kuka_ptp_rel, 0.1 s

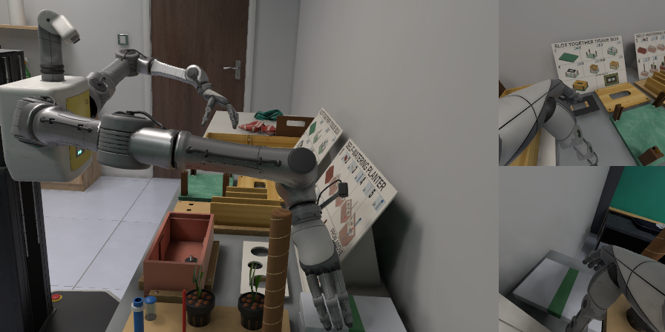R joints 79 66 -83 42 -116 69 -77, 768 -650 81, 34 -3 -94, -10 -99 0, 104, tips 8 -16 130, 25 118 131, 6 119 132, -11 119 128. L joints 56 103 -60 108 -57 37 -165, 548 338 184, -4 -50 -87, -100 7 0, 104, tips 9 10 133, 25 -112 135, 7 -113 135, -11 -113 131. Torso joints 570. Base. Camera 536 -1301 539, 8 95 -30, 100 -7 5

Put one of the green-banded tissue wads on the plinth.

R: PTP_REL {A1 -0.54, A2 -1.12, A3 0.14, A4 -1.76, A5 0.11, A6 -0.73, A7 -0.49}
